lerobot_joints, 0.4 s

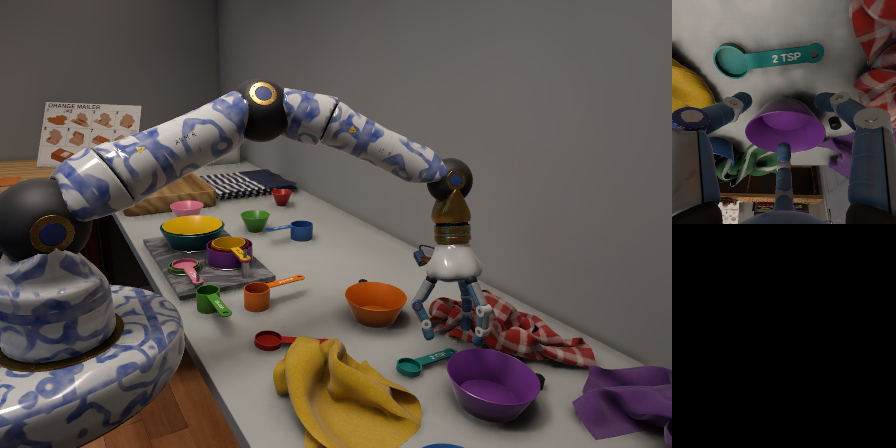R joints -9 62 -45 66 26 61 5, 627 -202 81, -4 -28 -96, 84 -53 12, 75, tips 0 -46 147, 39 23 147, -39 23 147. Torso joints 579. Base. Camera 70 -685 503, 51 80 -33, 85 -52 4
{"j1.pos": -9.5, "j2.pos": 62.4, "j3.pos": -45.2, "j4.pos": 66.2, "j5.pos": 26.1, "j6.pos": 60.9, "j7.pos": 5.2, "grip.pos": 53, "thumb_x.pos": 0.0, "thumb_y.pos": -46.5, "thumb_z.pos": 146.8, "index_x.pos": 39.3, "index_y.pos": 22.7, "index_z.pos": 147.0, "middle_x.pos": -39.2, "middle_y.pos": 22.6, "middle_z.pos": 146.8, "t1.pos": 578.9, "forward.pos": 0.0, "left.pos": 0.0, "turn_left.pos": 0.0}

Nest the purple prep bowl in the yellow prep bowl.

{"j1.pos": -0.9, "j2.pos": 62.5, "j3.pos": -44.9, "j4.pos": 58.7, "j5.pos": 31.1, "j6.pos": 68.7, "j7.pos": 14.8, "grip.pos": 92, "thumb_x.pos": 0.0, "thumb_y.pos": -76.0, "thumb_z.pos": 146.9, "index_x.pos": 65.8, "index_y.pos": 38.2, "index_z.pos": 147.2, "middle_x.pos": -65.8, "middle_y.pos": 38.0, "middle_z.pos": 147.0, "t1.pos": 578.8, "forward.pos": 0.0, "left.pos": -0.1, "turn_left.pos": 0.0}
